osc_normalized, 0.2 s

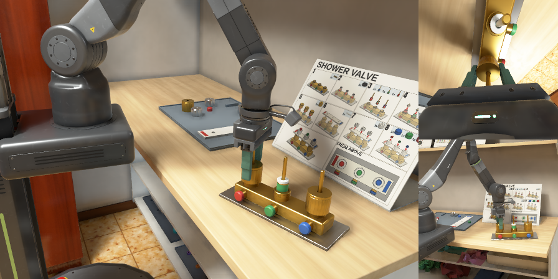R 411 -282 873, 0 0 -100, -75 -66 0, 48. Base. Camera 53 -951 1258, 33 86 -38, 94 -34 2

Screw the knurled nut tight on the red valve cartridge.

[0.000, 0.000, 0.000, 0.001, 0.001, -0.158, 0.29, 0.000, 0.000, 0.000]
